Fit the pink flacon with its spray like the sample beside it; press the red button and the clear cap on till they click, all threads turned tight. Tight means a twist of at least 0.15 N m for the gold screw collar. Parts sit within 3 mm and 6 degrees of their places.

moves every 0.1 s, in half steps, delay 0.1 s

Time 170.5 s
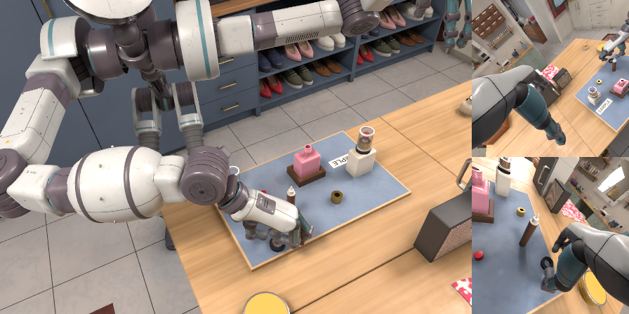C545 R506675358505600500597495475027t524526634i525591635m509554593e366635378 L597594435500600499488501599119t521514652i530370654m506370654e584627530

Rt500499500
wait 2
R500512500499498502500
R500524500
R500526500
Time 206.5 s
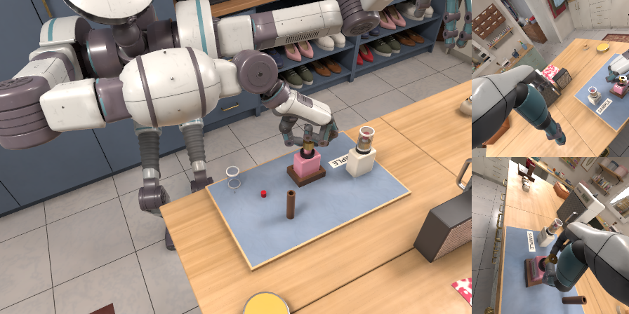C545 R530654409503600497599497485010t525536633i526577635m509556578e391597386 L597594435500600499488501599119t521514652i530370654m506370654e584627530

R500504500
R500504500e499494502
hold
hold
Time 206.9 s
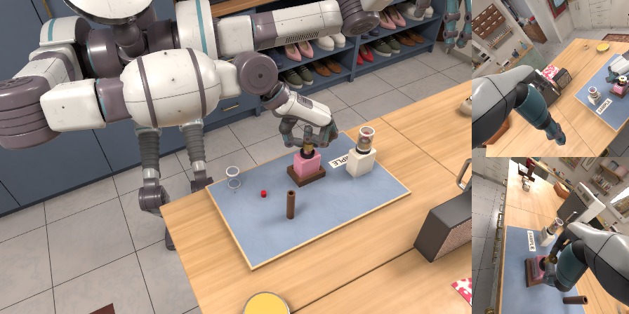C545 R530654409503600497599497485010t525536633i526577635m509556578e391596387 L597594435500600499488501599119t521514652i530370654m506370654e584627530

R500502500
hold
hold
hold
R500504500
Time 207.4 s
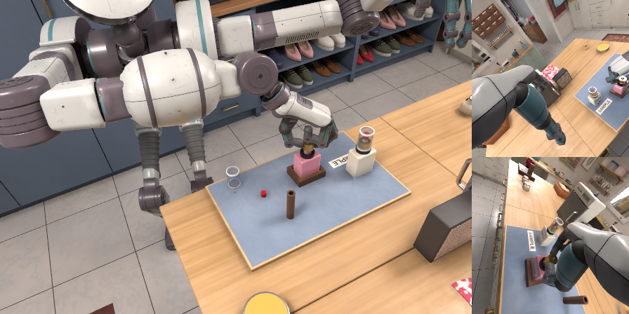C545 R530655409503600497599497485010t525536633i526577635m509556578e391596387 L597594435500600499488501599119t521514652i530370654m506370654e584627530

R500508500
R500508500
R500506500500504500500e501506498
R498502499500530500500e510510500
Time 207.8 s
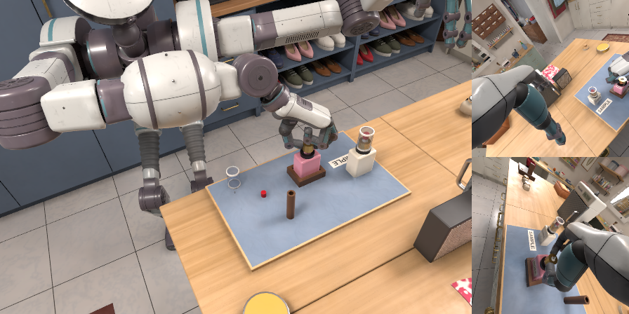C545 R530656409503600497599497485010t525536633i526577635m509556578e391597386 L597594435500600499488501599119t521514652i530370654m506370654e584627530

R497500500500560500500
R497500500499578502500
R497500500499582502500
R499500502497566500500
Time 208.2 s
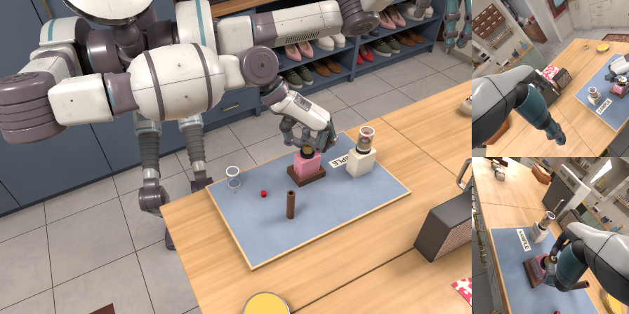C545 R530656409501600497587497451010t525536633i526577635m509556578e395593389 L597594435500600500488500599119t521514652i530370654m506370654e584627530

R498500499497546500500
R498500499497534500500e531498513
R498500499499530502500e528514506
R498500499499528502500e528522503
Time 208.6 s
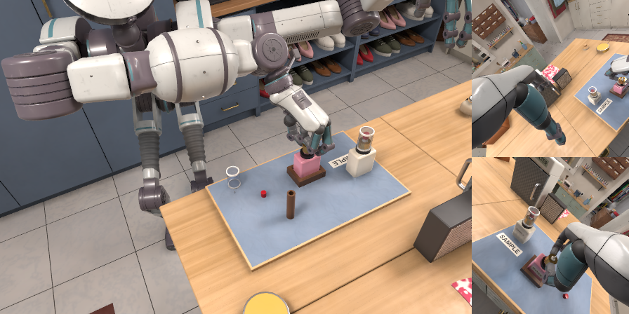C545 R529656410500600496563497422010t525536633i526577635m509556578e403588394 L597594435500600499488501599119t521514652i530370654m506370654e584627530

R500500500499528502500
R500500500500546500500
R498500499499568502500
R498500503499564502500
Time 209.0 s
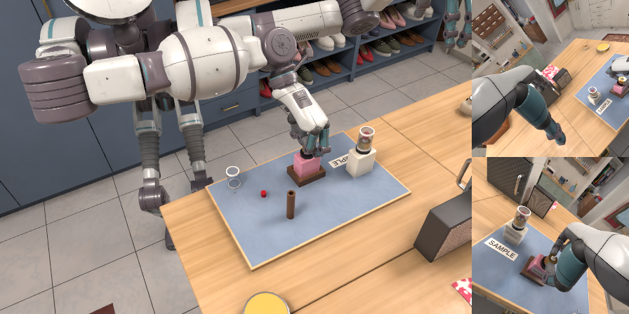C545 R529656409499600497541497409010t525536633i526577635m509556578e409590396 L597594435500600500488501599119t521514652i530370654m506370654e584627530

R500500503499544502500
R500500500499532502500
R498500499499528502500
R499500502499528502500e528488523
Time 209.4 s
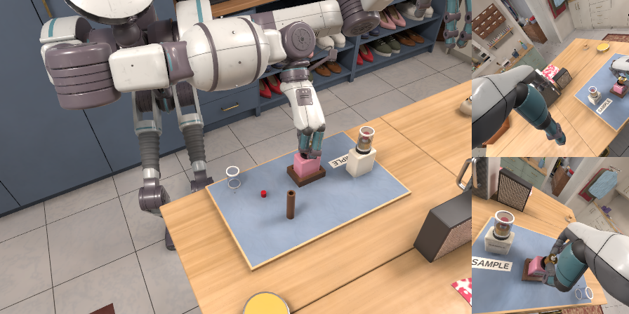C545 R529656410498600497506497400010t525536633i526577635m509556578e419589402 L597594435500600499488501599119t521514652i530370654m506370654e584627530

R499500502499528502500
R500500500500518500500
hold
R498500499500502500500
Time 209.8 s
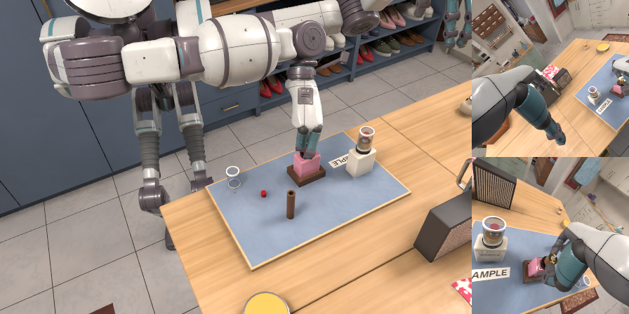C545 R529656410497600497488497401010t525536633i526577635m509556578e424587405 L597594435500600499488501599119t521514652i530370654m506370654e584627530

hold
hold
R501500498500502500500t500506498i501493497
R501500498500506500500t500503499i501497499
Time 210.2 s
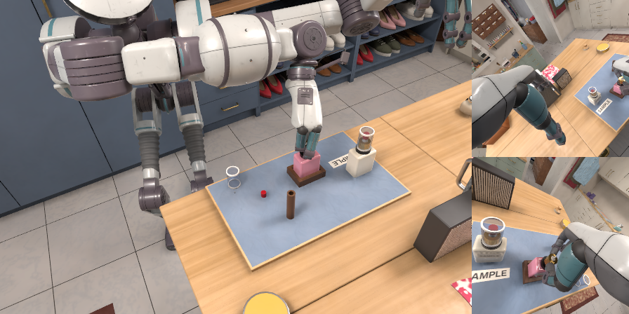C545 R528656410497600497487497401010t525536633i526577635m509556578e424587405 L597594435500600499488501599119t521514652i530370654m506370654e584627530

Rt500499500i500501500
hold
R500492500500496500500
R502482501500492500500t501499500i500501500
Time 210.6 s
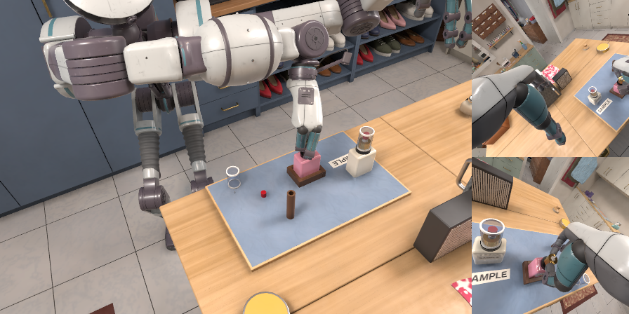C545 R529656410497600497484497401012t525535633i526578636m509556578e425588406 L597594435500600499488501599119t521514652i530370654m506370654e584627530

R502474504501490498500t500497500i499502500
R504472505502488497500t500493501i499508499m500499503
R503474502505488496500t499495500i499507500m500498508
R502480501505488496500t499498500m500498509
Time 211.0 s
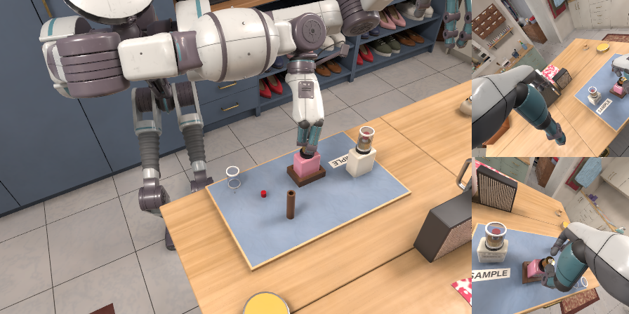C545 R529652411498600498491498400017t525532633i526581636m509556579e423585405 L597594435500600499488501599119t521514652i530370654m506370654e584627530

R502488501t499502499i500501500m500499509
R502496501501496498500m500500507
hold
hold
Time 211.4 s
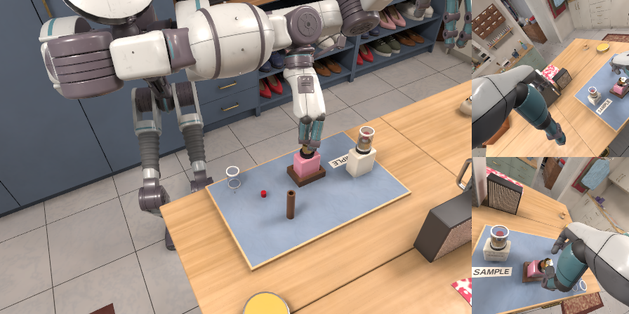C545 R530649411500600500497500400019t524530633i525586635m509554590e420585404 L597594435500600499488501599119t521514652i530370654m506370654e584627530

hold
Rt500497505i500505507m499500506
Rt500486516i501518517m498503526
Rt500471520i503533519m498528551
Rt498462514i504533511m501567554
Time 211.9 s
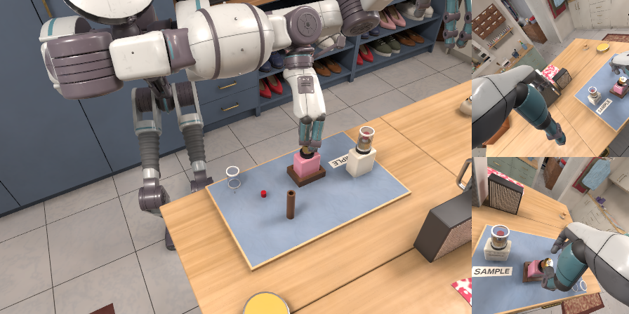C545 R530649411500600500497500400025t524527639i525592644m508553600e420585404 L597594435500600499488501599119t521514652i530370654m506370654e584627530

Rt499470505i507524502m502565536
Rt498484499i506511499m502545513
Rt499494498i504505499m501522500
hold
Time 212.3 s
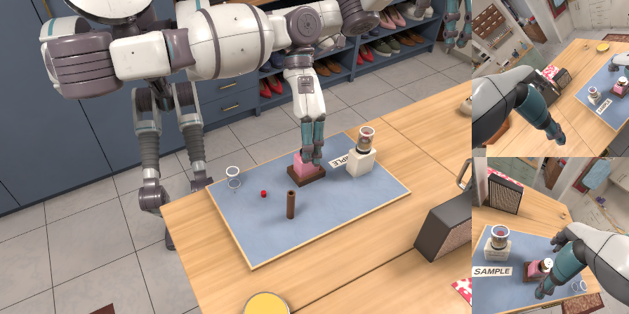C545 R530649411500600500497500400115t523489653i532628654m509619655e420585404 L597594435500600499488501599119t521514652i530370654m506370654e584627530

Rt499498499
hold
Rm500501500
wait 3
Re500506497
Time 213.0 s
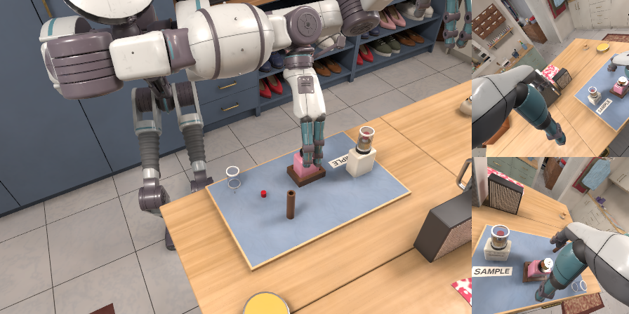C545 R530649411500600500497500400119t521486652i533630654m509630654e420585404 L597594435500600499488501599119t521514652i530370654m506370654e584627530

Re504532488
Re506550482
Re507560480
Re506560482
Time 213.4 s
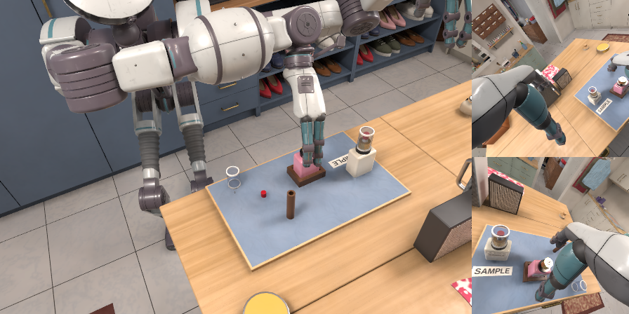C545 R530649411500600500497500400119t521486652i533630654m509630654e421590402 L597594435500600499488501599119t521514652i530370654m506370654e584627530

R500500500e512562487
Re513560489
Re512560491
Rt500502501m500499500e512560494
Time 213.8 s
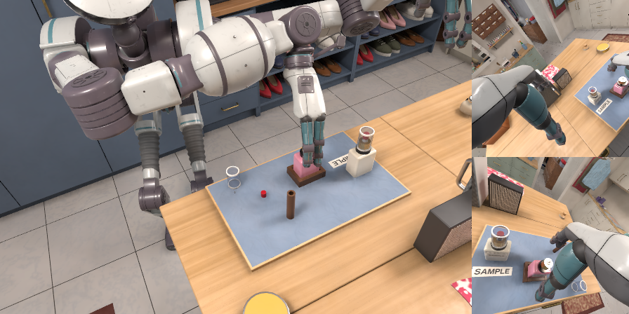C545 R530649411500600500497500400119t521486652i533630654m509630654e422603398 L597594435500600499488501599119t521514652i530370654m506370654e584627530

R500502500500494500500t500510502i500496501m500496500
R498500499500484500500t500513501i500493501m500492500e482486491
R497502500500468500500t500514501i500490501m500490501e464452488
R497502500500454500500t500511500i501490500m500489500e446434485
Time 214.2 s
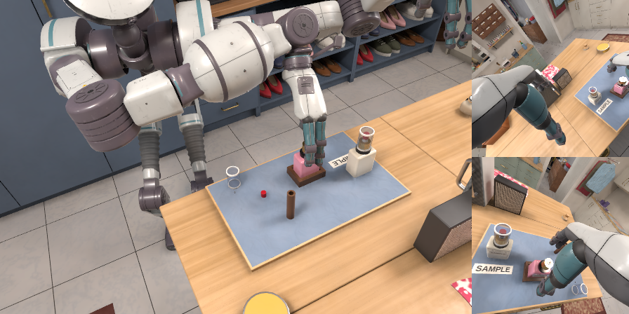C545 R530649411500600500506500400107t521497653i533624655m509625654e422609397 L597594435500600499488501599119t521514652i530370654m506370654e584627530

R499504502500436500500t500510500i501490500m500489500e429418485
R498504499500416500500t500511500i500490500m500489500e409406485
R497504498503404500500t500511500i500490500m500489500e403450473
R494504498504402498500t500511500i500490500m500489500
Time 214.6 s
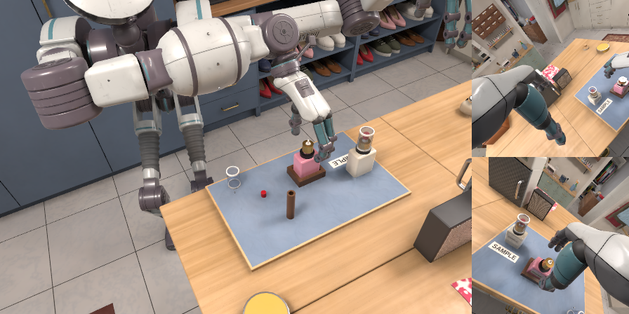C545 R530650411498600499554500416081t521510653i534611655m509611655e409593394 L597594435500600499488501599119t521514652i530370654m506370654e584627530

R496506499504406498500t500510500i500490500m500488500e424524464
R500506497504412498500t500509500i500490500m500488500e440490483
R501502498504424498500t500508500i500489500m500488500
R501500498502446497500t500508500i500489500m500489500e473530483
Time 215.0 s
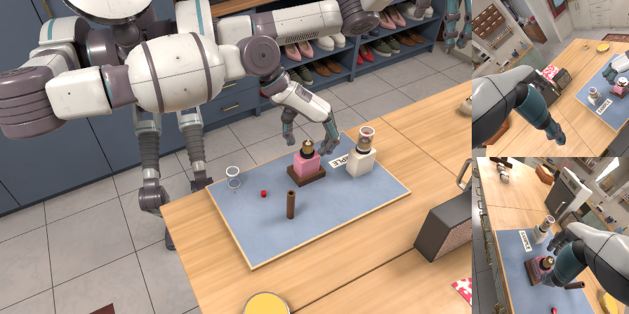C545 R529651411499600499594501467056t521522653i534598655m509597655e394592389 L597594435500600500489500599119t521514652i530370654m506370654e584627530

R500504497502464497500t500508500i500489500m500489500
R500500497503474500500t500508500i500494500m500495500
R500502500503476500500t500503500i500493500m500495500
R502500501500476500500t500503500
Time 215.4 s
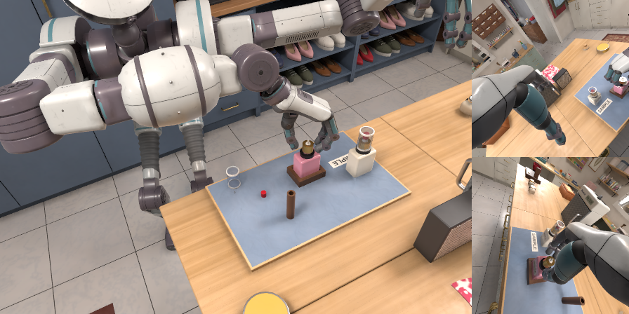C545 R529651411500600500600500493035t521531654i534587655m509586655e391598386 L597594435500600499488501599119t521514652i530370654m506370654e584627530

R501502498500476500500t500502499i500496499m500497499
R500502503500476500500t500501500m500499500e509550492
R498502503500480500500t500501500e515598486
Ri500501500e513588489
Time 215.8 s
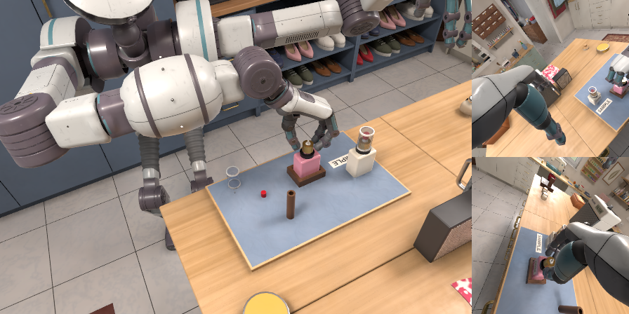C545 R529651411500600500599500511030t521532653i534582654m509583654e392606384 L597594435500600499488501599119t521514652i530370654m506370654e584627530

R500502497
R500500500
hold
R499500502500498500500
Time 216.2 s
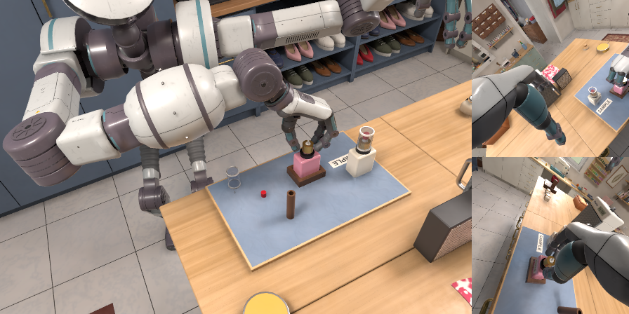C545 R529651411500600500599500513030t521533653i534583654m509583655e393617383 L597594435500600499488501599119t521514652i530370654m506370654e584627530

hold
R501500498500502500500t500504500i500498500m500496500e497492500
R502498497502504501500t500505500i500496500m500495500e500478503
R501498498502504501500t500505500m500495500e498470503
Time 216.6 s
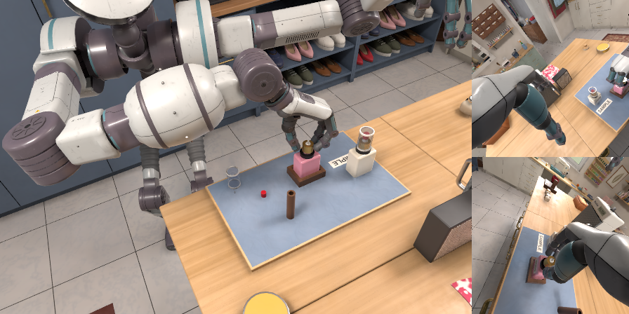C545 R529651411500600500599500512025t521535653i534581654m509581655e393615383 L597594435500600499488501599119t521514652i530370654m506370654e584627530

R500502500500504500500t500505500i500496501m500499500e493470502
R498502499500504500500t500503500i500496501m500501500e493470502
R498502499500504500500t500503499i500499500m500497499e493474502
R500502500500508500500t501508497i499497498m500494498e495464504
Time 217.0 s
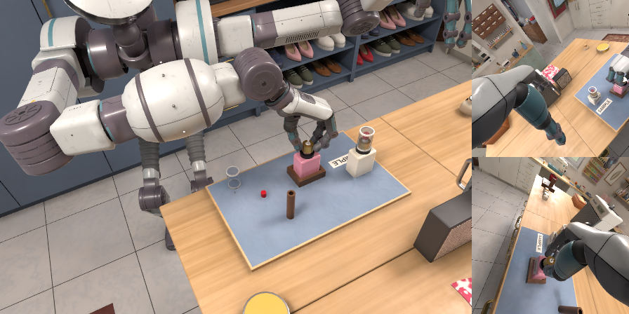C545 R529652411499600500600500510021t521539654i534579656m509580655e392610384 L597594435500600499488501599119t521514652i530370654m506370654e584627530

R499500502500518500500t501513496i499495497m500491497e490452507
R497500500500536500500t501509497i499496498m500494497
R499500502500556500500e499428519
R500500503500570500500t501510498i499496499m499493498e511432523
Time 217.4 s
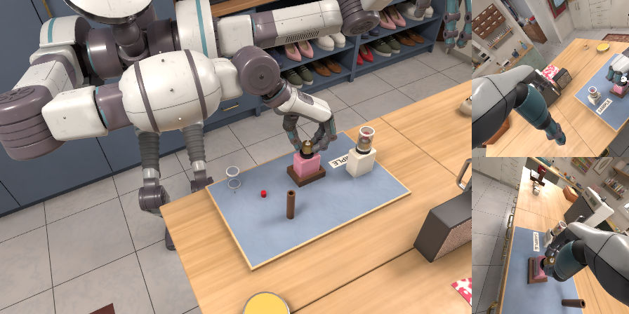C545 R529652411500600501600501491018t521540653i534578654m509578654e391601385 L597594435500600499488501599119t521514652i530370654m506370654e584627531

R500500503500578500500t501512497i499495499m499493498
R502500501499584502500t501513496i499494498m499492497
R502500501497588500500e560442544
R502500501497590500500t501514496i499493498m500491497e569482534
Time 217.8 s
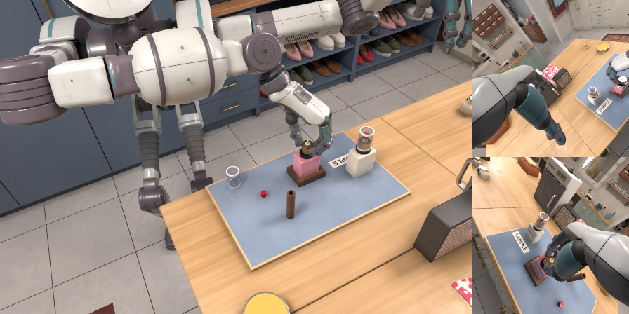C545 R529652411500600502578501438017t522541653i534578654m508578654e396587391 L597594435500600500488501599119t521514652i530370654m506370654e584627530

R502500501497590500500e577496534
R503500500499590502500
R502500501498590503500
R502500501498584503500
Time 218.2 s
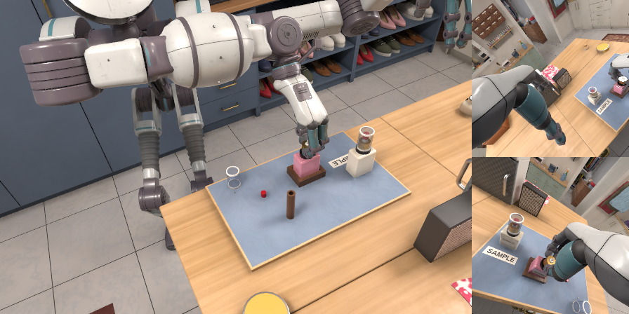C545 R529652411501600502525502403017t522540653i534578654m509577654e410584399 L597594435500600500488500599119t521514652i530370654m506370654e584627530

R502500501498554503500
hold
Rt501512497i499495499m500493498
Rt501509498i499496499m500494498
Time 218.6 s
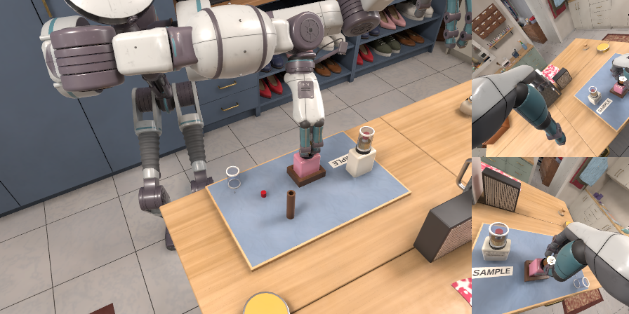C545 R530652411500600501493501400017t521540653i534578654m509577654e421583406 L597594435500600499488501599119t521514652i530370654m506370654e584627530

hold
Rt501508498i499497499m500495498
R500500500500502500500t500504499i500499500m500498499
R500500500500506500500t500500499i500501500m500501500
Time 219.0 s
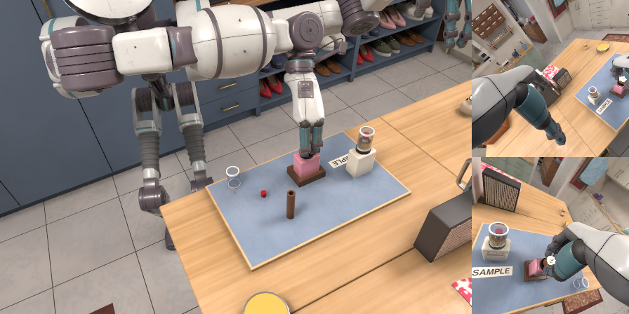C545 R529652411500600501493501400018t522539653i534578654m509578655e421583406 L597594435500600499488501599119t521514652i530370654m506370654e584627530

Rt500499500
Ri500501500
R498500499500492500500t500499500i500501500m500501500
R498500499500482500500t500498500i500502500m500502500
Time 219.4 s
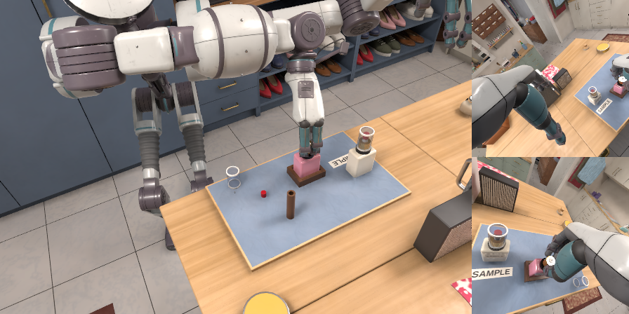C545 R530652411500600501491501400021t522537653i534579654m509579655e422583406 L597594435500600499488501599119t521514652i530370654m506370654e584627530

R497500500500454500500t500497500i500504500m500504500
R497500500500426500500t500497500i500503500
R497500498501410498500i500501500
R497498498501404498500
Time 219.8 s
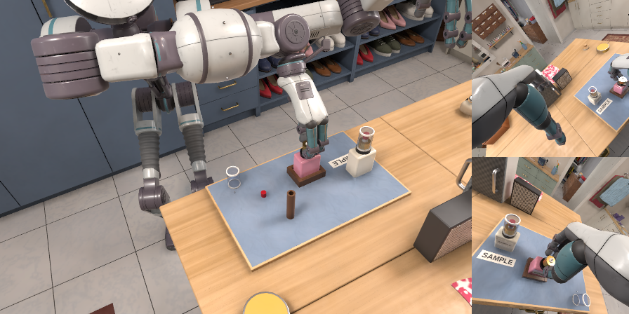C545 R529652411499600500530500405028t521534653i534583654m509583655e414583401 L597594435500600499488501599119t521514652i530370654m506370654e584627530

R497500498501404498500t500499500
R498500499502404497500
R498500499504408498500e435550460
R497500498504414498500e447530474
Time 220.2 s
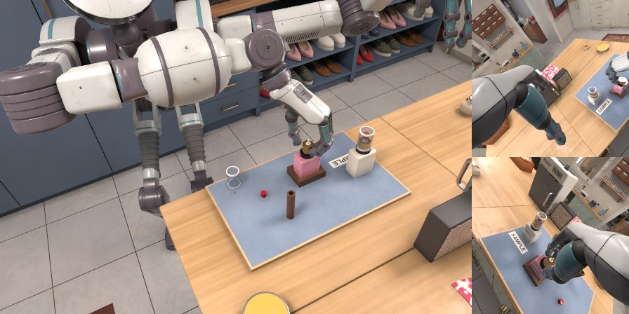C545 R529652411499600500584501446029t521533653i534582654m509583655e398592390 L597594435500600499488501599119t521514652i530370654m506370654e584627530

R500498497502428497500i500501500
R501500498501446498500
R501502498503460500500
R501500498503466500500
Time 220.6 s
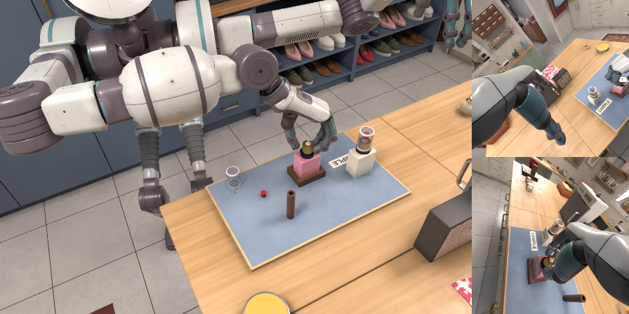C545 R529652411499600499600500490029t521533653i534583654m509583655e391599386 L597594435500600499488501599119t521514652i530370654m506370654e584627530

R500500500501468498500
R500498500500472500500e511580488
R500500500502482501500e519582491
R500504497502494501500
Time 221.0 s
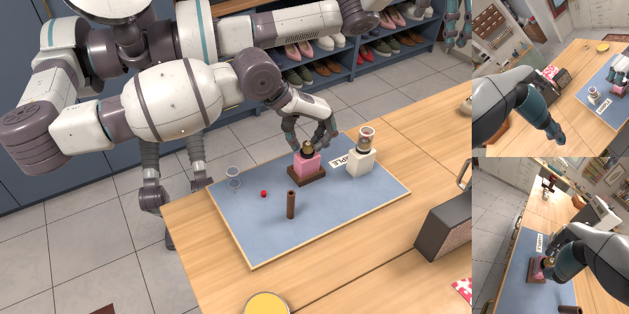C545 R529652411500600500599500512030t521533653i534583654m509583655e392610384 L597594435500600499488501599119t521514652i530370654m506370654e584627530

hold
R499500502
hold
hold
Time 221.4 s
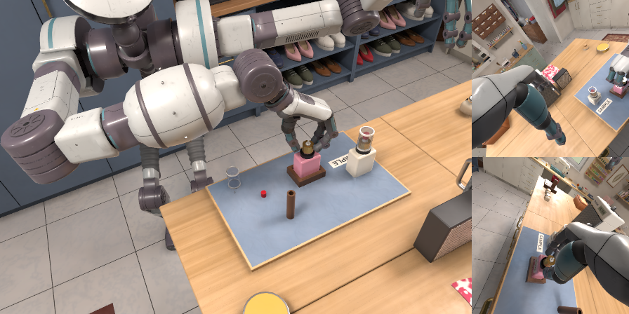C545 R529652411500600500599500513030t521533653i534583654m509583655e393616383 L597594435500600499488501599119t521514652i530370654m506370654e584627530

R502500501500504500500t500502500i500498500m500497499
R502500501500506500500t500504500i500496500m500494499e494482501
R500500503500506500500t500504500m500495500e493470502
R499498502500506500500t500504500i500496500m500501500e495466504
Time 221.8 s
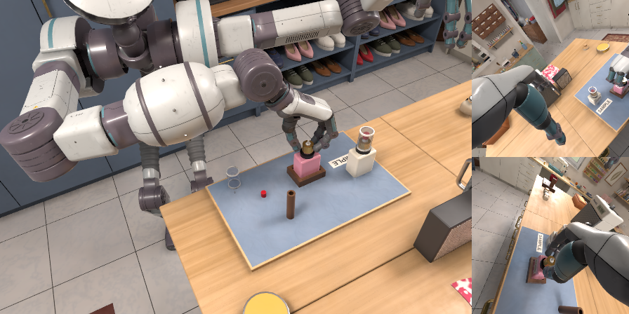C545 R529652411500600501599500510025t522536653i534581654m509580654e393614383 L597594435500600500488501599119t521514652i530370654m506370654e584627530

Rt500504500i500496500m500502500e495468504
R500500500500506500500t500501500i499500500m500498499e495466504
R500500500500514500500t500504498i499498499m500494498e496450509
R499498502500526500500t500505498i499498499
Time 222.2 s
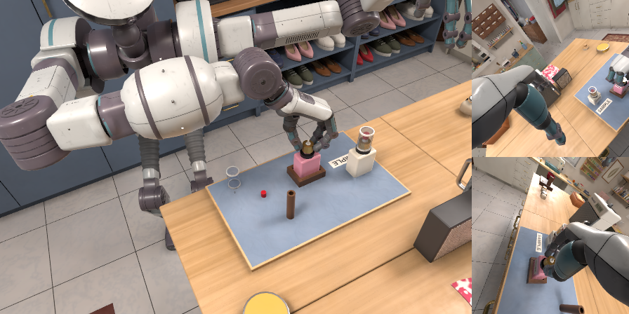C545 R529652411499600501600501504021t522538653i534579654m509580654e391604385 L597594435500600499488501599119t521514652i530370654m506370654e584627530

R499500502500546500500t501507498i499497499m500495499
R500500503500562500500t501509498i499497499m499495499
R500498503500574500500t501510497i499496499m499494498e520434527
R500500503497582500500t501511497i500495499m499493498
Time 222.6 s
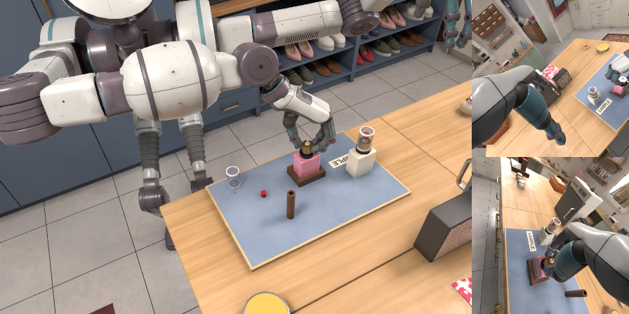C545 R529652411499600501595501470019t521540652i533578654m509579655e391595387 L597594435500600499488501599119t521514652i530370654m506370654e584627530

R500500503497586500500t501512496i500494498m500492497e553450536
R503500502497588500500t501512496i499493498m500491497e566482531
R503500502499590502500
R502500501499590502500t501513497
